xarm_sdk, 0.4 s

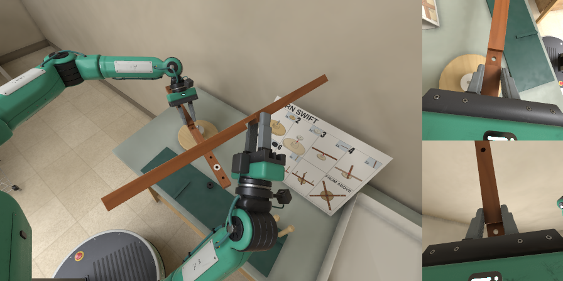R 696 0 473, 53 78 34, -16 49 -86, 30. L 656 315 172, -1 -63 -78, -100 0 1, 29. Base. Camera 477 -186 779, 29 50 -82, 89 -46 4
right.set_servo_cartesian([696.2, 0.4, 473.4, -68.5, 22.5, -25.9])
right.set_gripper_position(229)
left.set_servo_cartesian([656.4, 314.7, 172.2, 179.3, -38.8, -89.4])
left.set_gripper_position(228)
base.move(0.0, 0.0, 0.0)

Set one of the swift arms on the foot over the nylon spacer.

right.set_servo_cartesian([696.2, 0.4, 473.8, -68.5, 22.6, -25.8])
right.set_gripper_position(0)
left.set_servo_cartesian([678.2, 363.9, 141.6, 179.4, -38.6, -89.2])
left.set_gripper_position(0)
base.move(0.0, -0.1, 0.0)
